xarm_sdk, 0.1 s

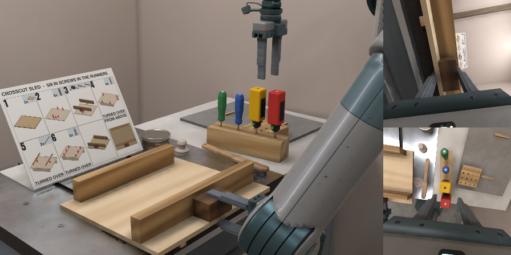R 364 -511 278, -2 1 -100, -50 -86 0, 66. L 462 -35 39, 87 -50 -2, 2 -1 100, 60. Base. Camera 310 1064 624, 18 -93 -32, -98 -19 1
right.set_servo_cartesian([364.1, -511.1, 277.6, 180.0, 1.1, -30.1])
right.set_gripper_position(436)
left.set_servo_cartesian([462.5, -35.4, 39.0, 91.3, 0.0, 60.0])
left.set_gripper_position(396)
base.move(0.0, 0.0, 0.0)

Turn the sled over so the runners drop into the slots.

right.set_servo_cartesian([363.5, -511.1, 277.9, 180.0, 1.1, -30.1])
left.set_servo_cartesian([460.3, -35.6, 31.7, 90.6, 0.1, 60.0])
left.set_gripper_position(130)
base.move(0.1, 0.1, 0.0)
